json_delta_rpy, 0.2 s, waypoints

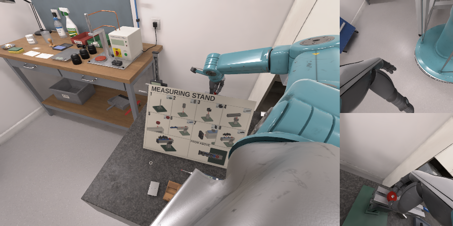R 335 -669 1008, 0 -1 -100, -1 -100 1, 23, tips 13 27 124, 21 67 125, 4 64 124. L 9 325 582, -47 0 -88, -88 0 47, 96, tips 15 12 123, 21 -106 124, 4 -106 125. Base. Head -48 45. Camera 89 -60 1477, 47 -53 -71, -74 -67 0

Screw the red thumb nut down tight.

{"right": {"position": {"x": 0.3, "y": -2.3, "z": -0.2}, "rotation": {"roll": 0.0, "pitch": 0.0, "yaw": -11.0}, "thumb": {"thumb_x": 1.0, "thumb_y": 0.0, "thumb_z": 0.0}, "index": {"index_x": -1.0, "index_y": 1.0, "index_z": 0.0}, "middle": {"middle_x": 0.0, "middle_y": 1.0, "middle_z": 0.0}}, "left": {"position": {"x": 0.3, "y": -0.1, "z": 0.1}}, "base": {"forward": 0.0, "left": -0.1, "turn_left": 0.0}, "head": {"pan": -0.1, "tilt": 0.1}}
